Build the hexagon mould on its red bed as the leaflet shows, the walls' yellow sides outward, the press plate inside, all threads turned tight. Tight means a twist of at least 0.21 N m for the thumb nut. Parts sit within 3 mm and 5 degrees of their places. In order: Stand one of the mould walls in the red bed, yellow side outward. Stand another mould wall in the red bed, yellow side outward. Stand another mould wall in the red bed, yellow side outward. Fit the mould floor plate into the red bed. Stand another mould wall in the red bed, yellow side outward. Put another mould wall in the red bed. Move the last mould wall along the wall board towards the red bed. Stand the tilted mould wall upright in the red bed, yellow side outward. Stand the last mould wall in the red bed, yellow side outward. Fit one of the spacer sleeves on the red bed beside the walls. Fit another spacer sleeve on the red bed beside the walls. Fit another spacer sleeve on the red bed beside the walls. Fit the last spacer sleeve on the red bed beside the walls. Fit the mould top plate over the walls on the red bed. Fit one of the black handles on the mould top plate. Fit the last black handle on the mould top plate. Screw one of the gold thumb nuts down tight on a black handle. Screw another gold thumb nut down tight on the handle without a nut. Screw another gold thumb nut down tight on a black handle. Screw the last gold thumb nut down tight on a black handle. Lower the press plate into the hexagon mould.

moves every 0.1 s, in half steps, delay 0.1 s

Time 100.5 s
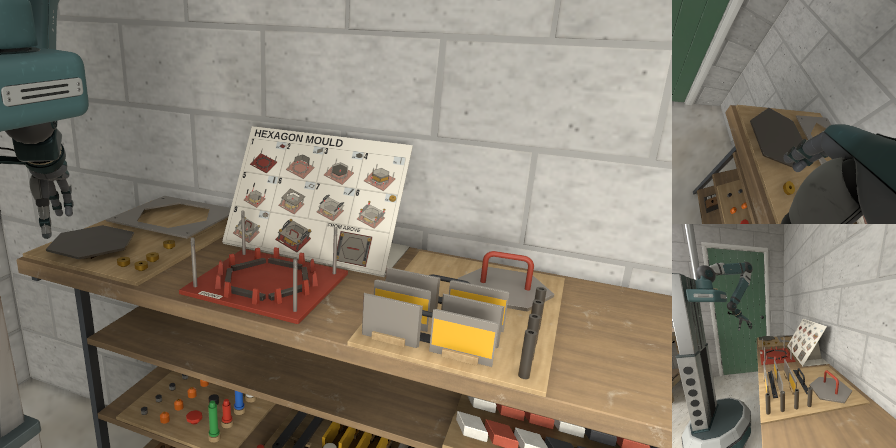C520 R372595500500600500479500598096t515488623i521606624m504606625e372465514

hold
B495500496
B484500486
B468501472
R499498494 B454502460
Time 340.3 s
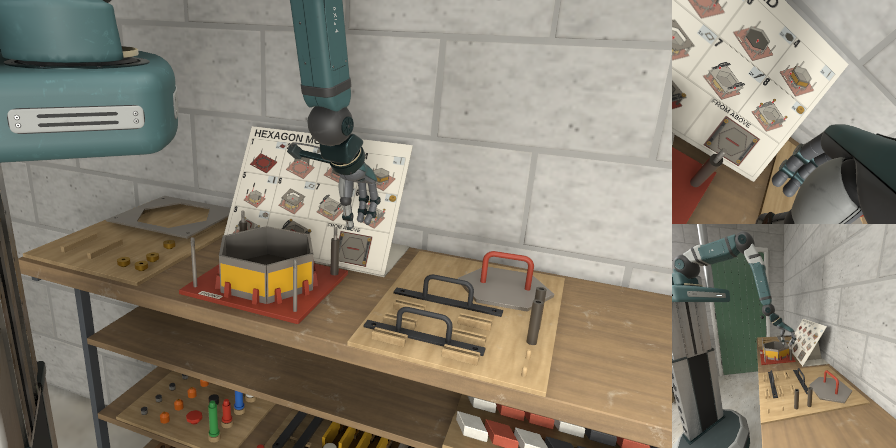C520 R516598517501600499561500579029t516525625i521569625m504569625e483462471

R604500436498522499500
R607498435498522499500
R604500436498522499500
R604500436500522500500
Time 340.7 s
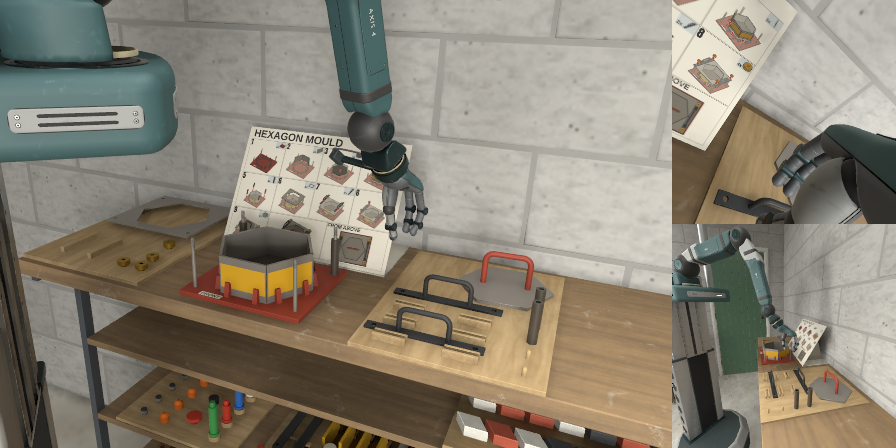C520 R537598505502600498573500569029t516525625i521569625m504569625e493463462

R602500434500522500500
R602498434500522500500
R604500436501522498500
R604500436501522498500
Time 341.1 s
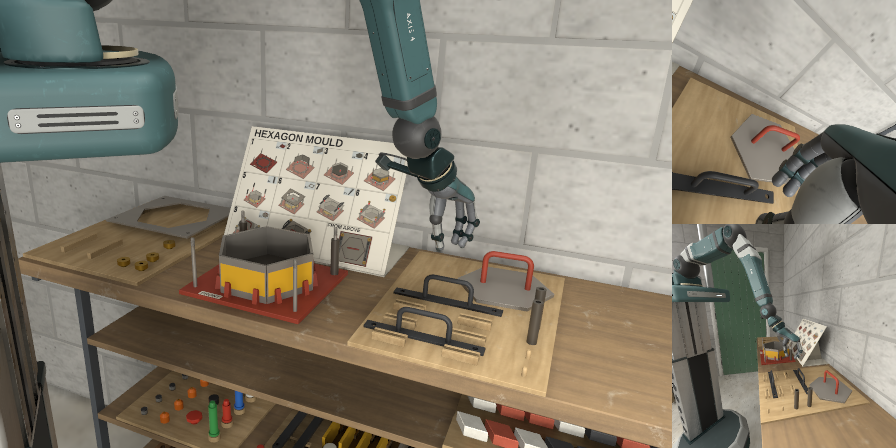C520 R557598492501600498583500556029t516525625i521569625m504569625e502467452

R602500434500522500500
R602500434502520501500
R597502438503520500500
R583512447503516500500
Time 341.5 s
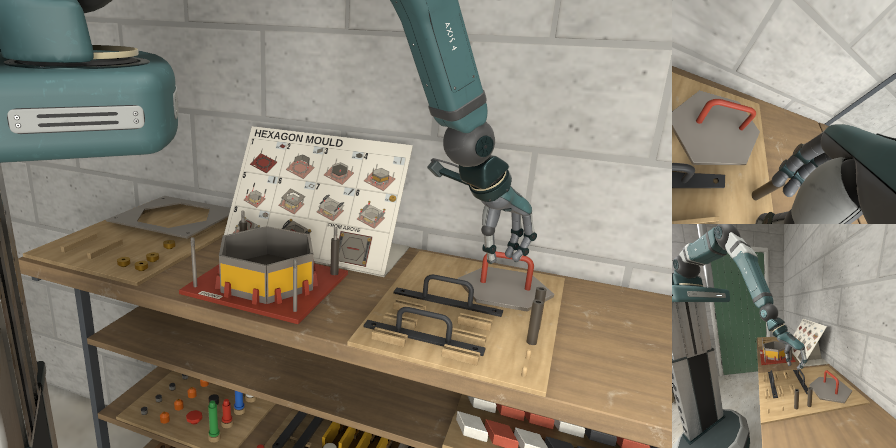C520 R578598480500600499590501543029t516525625i521569625m504569625e508473443

R565524457501514498500
R543538470500508500500
R524546481500506500500
R512544491
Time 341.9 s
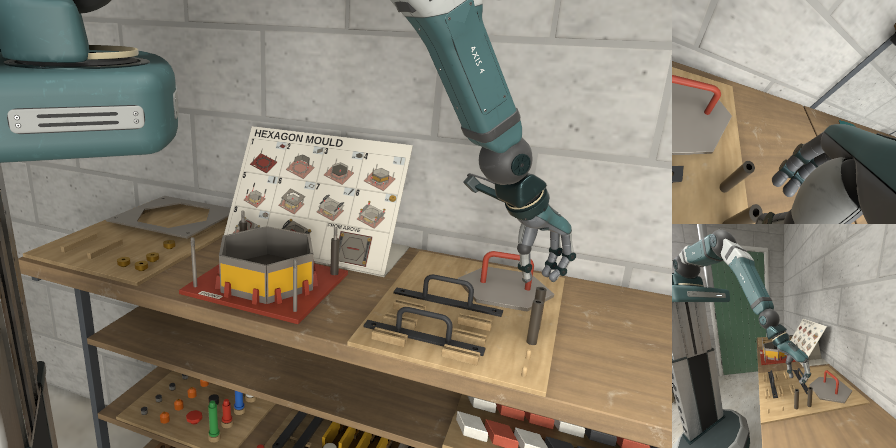C520 R588605473499600500593501537029t516525625i521569625m504569625e511483439

R505538496
R501522498
hold
hold
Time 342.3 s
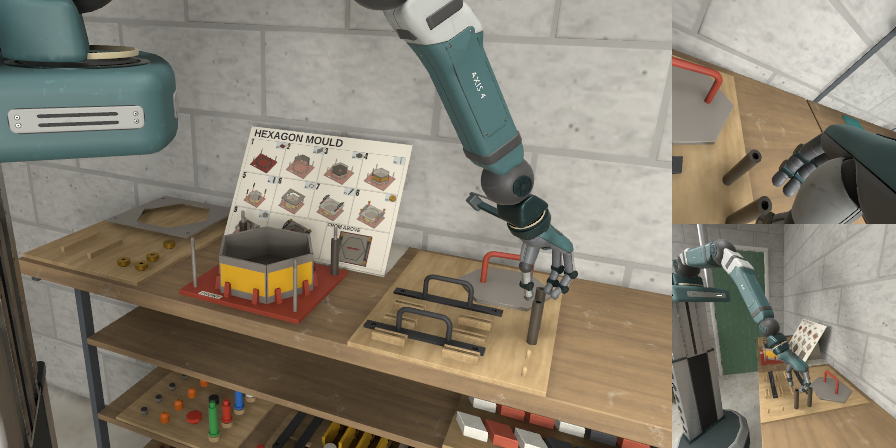C520 R588610473499600500593501536029t516525625i521569625m504569625e512489439

hold
R500514500
R500528500
R499544502
R499548502
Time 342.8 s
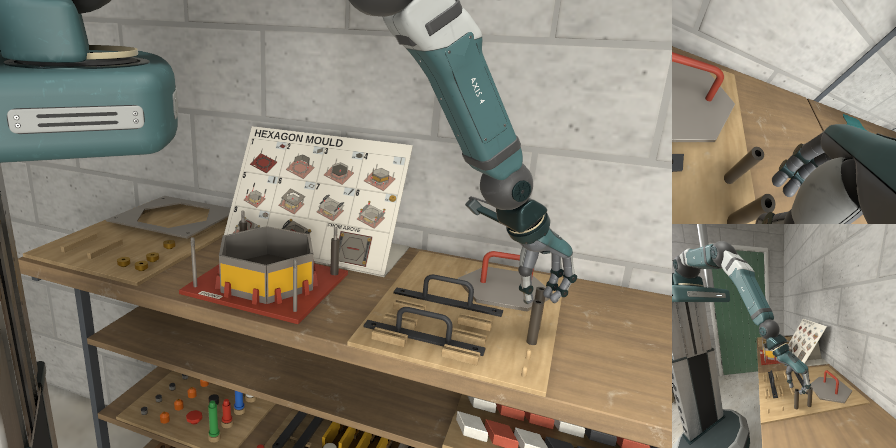C520 R588614473500600500593500537029t516525625i521569625m504569625e512494439

R500546500
R500534500
R500520500
hold
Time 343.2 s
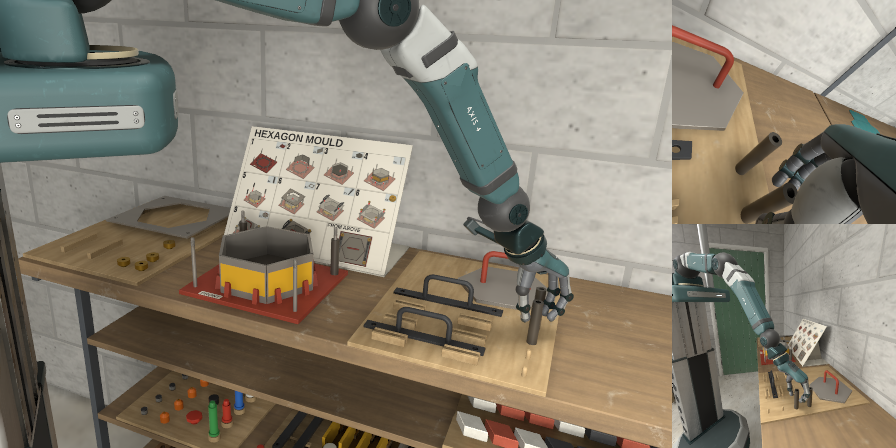C520 R588622473499600500593501537029t516525625i521569625m504569625e511502439

hold
hold
Rt500506500i500495500m500495500
hold
Rt500506500i500495500m500495500
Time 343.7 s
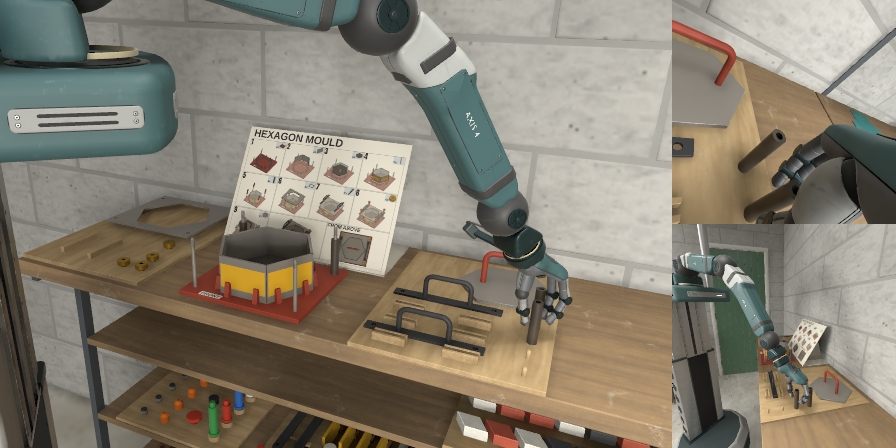C520 R588623473500600500593500537022t516529625i521565625m504566625e511502439

Rt499505500i500495500m500495500
Rt499505500i500495500m500495500
Rt500506500i500495500m500495500
Rt500501500i500499500m500494500
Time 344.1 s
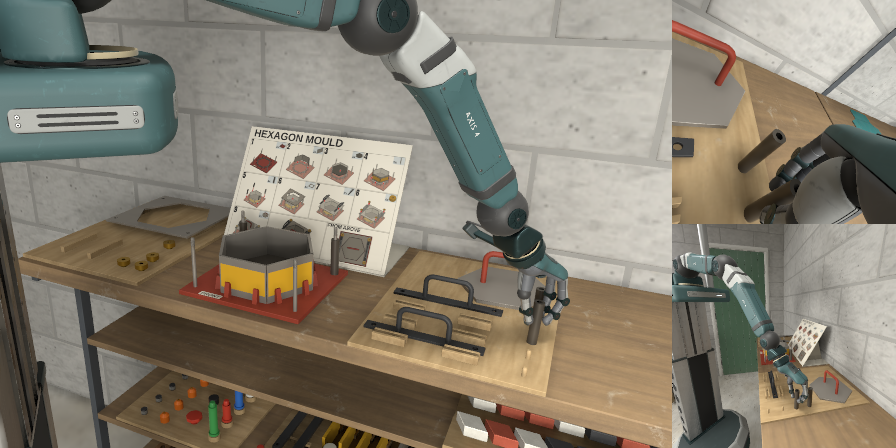C520 R588623473500600500593500537013t515533625i521561626m504560626e511502439

Rt500500499m500494499
Rt500506498i500496499m500499499
R501500498t501512497i499494498
Rt501513497i499493498
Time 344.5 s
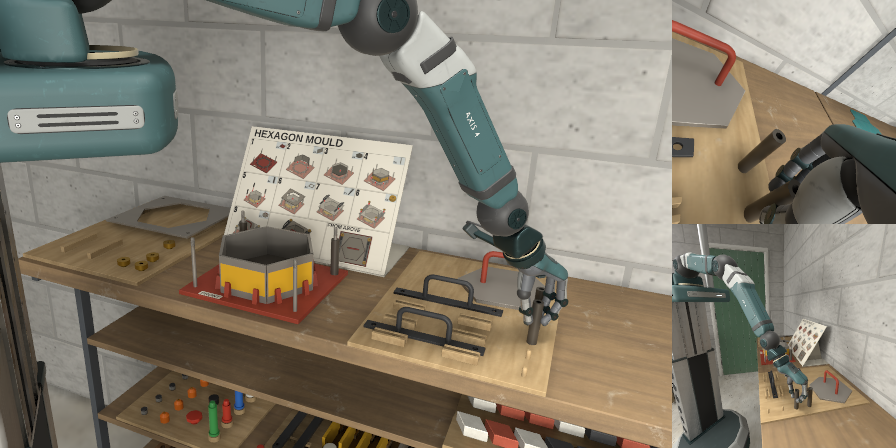C520 R588623473500600500593500537011t515533625i521560626m504558625e511502439

Rt501510497m500498499
R500492500
R500476500
R500454500
